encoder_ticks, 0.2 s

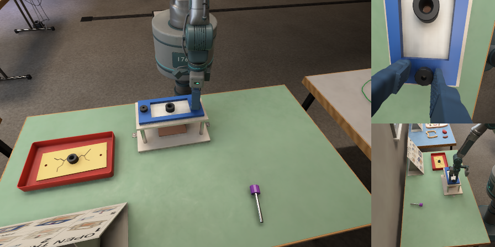R joints -1 35 119 1 25 -83, 502 10 157, 1 1 -100, -99 12 -1, 39. Torso joints 251. Base. Camera 1069 -74 695, -64 5 -77, 7 100 1
2037,2449,3398,2059,2338,1106,39,251,0,0,2048

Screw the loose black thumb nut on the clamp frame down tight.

2036,2449,3397,2055,2341,1112,39,251,0,0,2048
